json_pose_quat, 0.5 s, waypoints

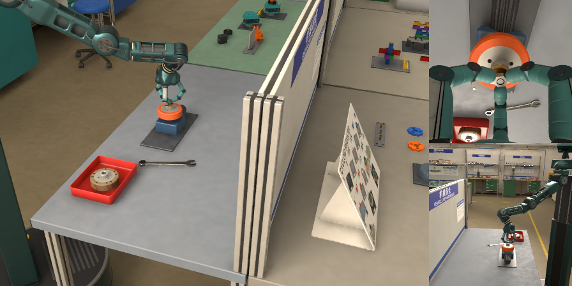R 574 -114 131, 3 -1 -100, 37 -93 2, 16, tips 0 -16 137, 15 8 137, -15 8 136. Base. Camera -70 -1682 1059, 40 73 -55, 88 -47 2
{"arm": {"position": [0.574, -0.114, 0.131], "rotation": [0.006, 0.982, 0.190, 0.016], "gripper": 0.016, "thumb": [0.000, -0.016, 0.137], "index": [0.015, 0.008, 0.137], "middle": [-0.015, 0.008, 0.136]}, "base": [0.000, 0.000, 0.000]}

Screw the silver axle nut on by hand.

{"arm": {"rotation": [0.007, 0.994, 0.107, 0.018], "gripper": 0.000, "thumb": [0.000, -0.011, 0.133], "index": [0.006, 0.004, 0.132], "middle": [-0.007, 0.004, 0.132]}}
